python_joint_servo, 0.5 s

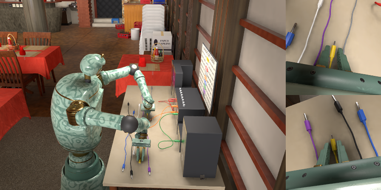R joints 106 22 -123 105 -137 120 -43, 439 -225 16, -5 -62 -78, -100 8 0, 19. L joints 113 38 -135 105 -137 107 -51, 467 354 16, -5 62 -78, 100 7 0, 20. Torso joints 248. Base. Camera 508 -1413 1013, -4 90 -43, 100 4 0
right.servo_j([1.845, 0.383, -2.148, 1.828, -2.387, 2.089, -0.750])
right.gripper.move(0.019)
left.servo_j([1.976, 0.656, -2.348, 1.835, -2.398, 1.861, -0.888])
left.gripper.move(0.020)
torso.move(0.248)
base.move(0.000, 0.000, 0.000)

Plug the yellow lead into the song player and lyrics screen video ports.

right.servo_j([1.846, 0.383, -2.147, 1.828, -2.385, 2.089, -0.752])
right.gripper.move(0.000)
left.servo_j([1.972, 0.657, -2.347, 1.833, -2.394, 1.856, -0.892])
left.gripper.move(0.000)
